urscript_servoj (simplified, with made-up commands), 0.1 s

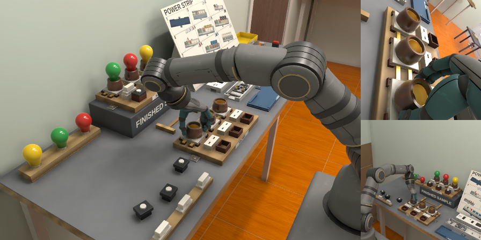R joints -27 40 -24 73 -12 94 132, 491 6 49, 1 0 -100, -58 -82 -1, 44, tips 12 11 104, 21 67 105, 5 68 105. Torso joints 411. Base. Camera 119 680 578, 44 -71 -54, -85 -53 0
servoj([-0.4725, 0.7040, -0.4197, 1.2681, -0.2110, 1.6417, 2.3040])
rq_move(116)
set_thumb([0.012, 0.011, 0.104])
set_index([0.021, 0.067, 0.105])
set_middle([0.005, 0.068, 0.105])
set_torso([0.411])
set_base([0.000, 0.000, 0.0000])

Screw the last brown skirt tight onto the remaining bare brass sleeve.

servoj([-0.4654, 0.7189, -0.4195, 1.2481, -0.1991, 1.6611, 2.3101])
rq_move(108)
set_thumb([0.012, 0.009, 0.104])
set_index([0.021, 0.069, 0.105])
set_middle([0.005, 0.069, 0.105])
